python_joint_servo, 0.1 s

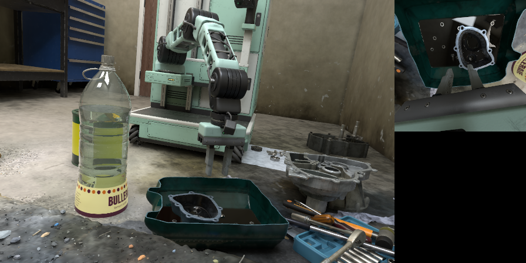R joints -33 74 -3 51 4 55 -2, 796 236 143, 0 0 -100, 53 -85 0, 34. Torso joints 40. Camera 1475 327 390, -95 -22 -22, -24 96 11
arm.servo_j([-0.576, 1.291, -0.055, 0.889, 0.065, 0.959, -0.029])
arm.gripper.move(0.034)
torso.move(0.040)

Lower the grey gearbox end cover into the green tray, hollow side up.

arm.servo_j([-0.578, 1.180, -0.054, 1.031, 0.063, 0.934, -0.032])
arm.gripper.move(0.068)
